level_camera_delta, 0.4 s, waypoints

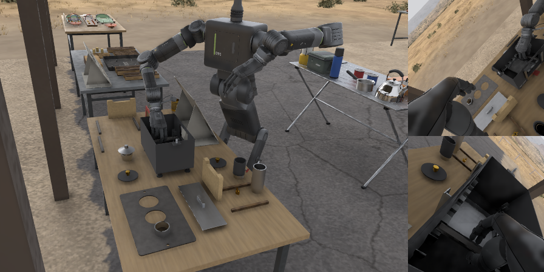R -179 797 1524, -2 100 5, 37 5 -93, 21, tips 15 28 125, 24 64 125, 6 64 125, -10 42 57, -22 41 52. L 160 438 1241, 0 100 0, 99 0 12, 96, tips 15 12 123, 21 -106 124, 4 -106 125, -13 -107 122, -28 -104 102. Base. Camera 883, 2 45 89, 100 -4 0

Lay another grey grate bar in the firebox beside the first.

R500491500500500500501t500499500i500501500m500500500r500499508l501499505 L500500500500499500500 B500500500
